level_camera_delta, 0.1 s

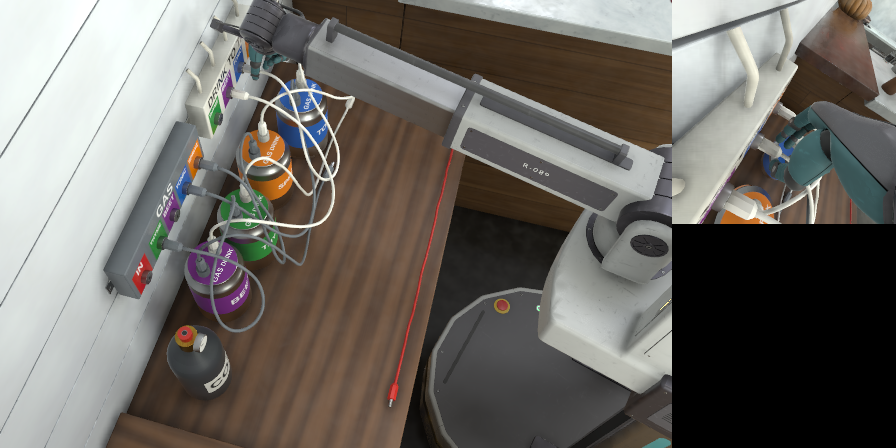R -157 1089 987, -23 97 -11, 26 17 95, 25, tips 15 27 121, 23 67 123, 6 68 123, -9 30 76, -18 32 67. Base. Camera 2155, 0 87 49, 100 0 0

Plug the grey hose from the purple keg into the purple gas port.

R500500500500500500499t500501500i500499500m500499500r500500501l500501505 B500500500
